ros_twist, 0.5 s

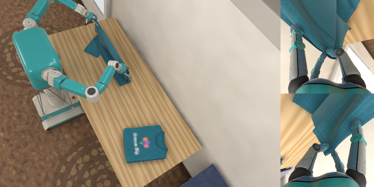R 611 -373 224, 63 1 -78, 78 0 63, 0, tips 0 -1 121, 79 0 121, 0 13 123, -75 0 122. L 603 241 248, 63 0 -78, -78 0 -63, 1, tips 0 5 122, 84 0 118, 0 -10 123, -75 0 121. Base. Camera 9 -1159 1691, 36 32 -88, 85 -50 16

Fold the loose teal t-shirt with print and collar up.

right_twist: {linear: {x: -0.064, y: 0.000, z: -0.063}, angular: {x: 0.01, y: 0.02, z: 0.00}}
right_gripper: {position: 0.000}
right_thumb: {thumb_x: 0.000, thumb_y: 0.000, thumb_z: 0.000}
right_index: {index_x: 0.000, index_y: 0.000, index_z: 0.000}
right_middle: {middle_x: 0.000, middle_y: 0.000, middle_z: 0.000}
right_ring: {ring_x: 0.000, ring_y: 0.000, ring_z: 0.000}
left_twist: {linear: {x: -0.063, y: -0.001, z: -0.064}, angular: {x: 0.00, y: 0.04, z: 0.00}}
left_gripper: {position: 0.000}
left_thumb: {thumb_x: 0.000, thumb_y: 0.000, thumb_z: 0.000}
left_index: {index_x: 0.000, index_y: 0.000, index_z: 0.000}
left_middle: {middle_x: 0.000, middle_y: 0.000, middle_z: 0.000}
left_ring: {ring_x: 0.000, ring_y: 0.000, ring_z: 0.000}
cmd_vel: {linear: {x: 0.000, y: 0.000}, angular: {z: 0.000}}
